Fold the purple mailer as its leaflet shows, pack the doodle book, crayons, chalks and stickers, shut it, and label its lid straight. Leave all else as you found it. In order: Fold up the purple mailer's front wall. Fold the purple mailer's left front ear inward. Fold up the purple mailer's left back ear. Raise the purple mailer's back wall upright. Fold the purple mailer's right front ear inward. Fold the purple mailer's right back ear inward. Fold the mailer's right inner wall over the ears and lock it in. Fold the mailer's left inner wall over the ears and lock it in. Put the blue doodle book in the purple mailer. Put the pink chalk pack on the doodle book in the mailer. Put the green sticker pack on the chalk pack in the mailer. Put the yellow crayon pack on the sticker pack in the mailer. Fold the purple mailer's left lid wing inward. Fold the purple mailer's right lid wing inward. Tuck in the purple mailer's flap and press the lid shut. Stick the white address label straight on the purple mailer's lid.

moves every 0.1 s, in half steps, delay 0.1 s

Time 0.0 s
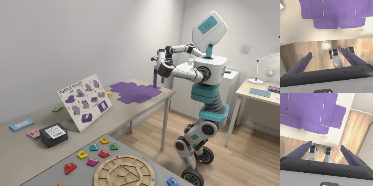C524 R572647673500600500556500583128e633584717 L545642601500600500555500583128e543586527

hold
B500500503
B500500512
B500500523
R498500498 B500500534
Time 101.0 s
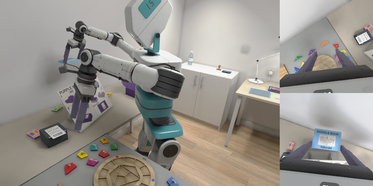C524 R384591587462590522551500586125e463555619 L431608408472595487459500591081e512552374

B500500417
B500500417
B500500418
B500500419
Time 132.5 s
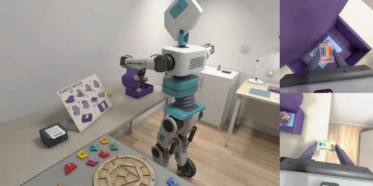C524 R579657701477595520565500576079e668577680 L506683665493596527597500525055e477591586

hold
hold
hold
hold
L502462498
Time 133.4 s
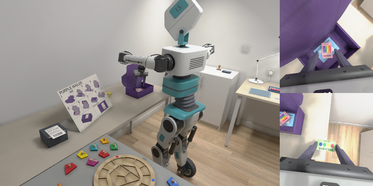C524 R579657701477595520565500576079e668577680 L504664661492596526595499531069e473579581

L442460419495454495500
L433482409493448494500
R493500496 L429496406493448494500
R466500486 L427502406493448494500
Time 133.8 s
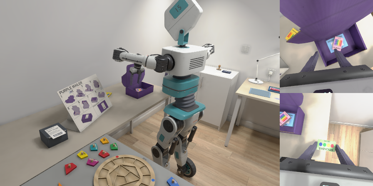C524 R579657701476595520565500576079e668577680 L491658642487597519577498564069e464575565

R434500473 L427500407495448495500
R410502463 L425500407495448495500
R397502458 L423502413493448494500e486492425
R393500455 L413502433493448496500e492494443
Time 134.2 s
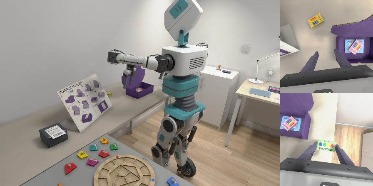C524 R563657694477595520565500576079e655576686 L476658624486598511550497587069e460575550

R393500455 L400500461495452497540
R393502455 L393502500495468497540
R393502455 L395504536496484499540
R397504448e386500488 L404512560500496500537
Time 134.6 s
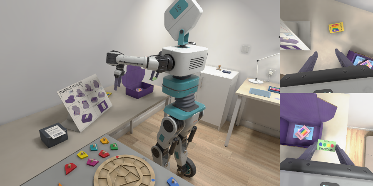C524 R536658683477595520565500576079e622576691 L451659620487599502521500598099e459576545

R403506439e389500481 L416524573e514520581
R413510433 L430536581
R421514431 L445544582
R438516437 L459546573
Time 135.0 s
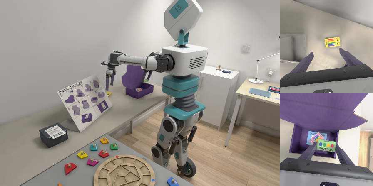C524 R516660669477595520565500576079e598578685 L435666637488599502520500598114e464582565

R452510450 L470536559
R474504471 L486520534
L497506514
hold
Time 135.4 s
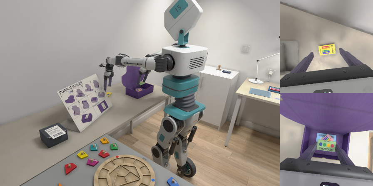C524 R509662662477595520565500576079e590579682 L431671644487599503521500598114e470587575

L502502502500500502500
hold
hold
hold
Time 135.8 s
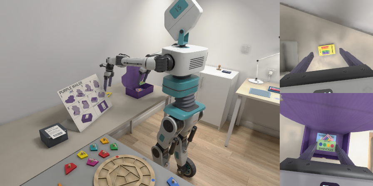C524 R510661662477595520565500576079e590579682 L431671644486599503521500598114e470587576

hold
R494528509 L500524500
R488554516500498500500 L500550500
R489566512 L502560500
R490562506 L500554500
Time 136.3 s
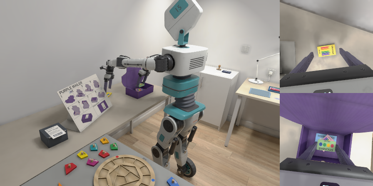C524 R508669664477595520565500576079e589583681 L431679644486599503521500598114e471590577

R493550505 L500544500
R495538505 L500532500
R497520503 L502516502
R500506502 L500504500
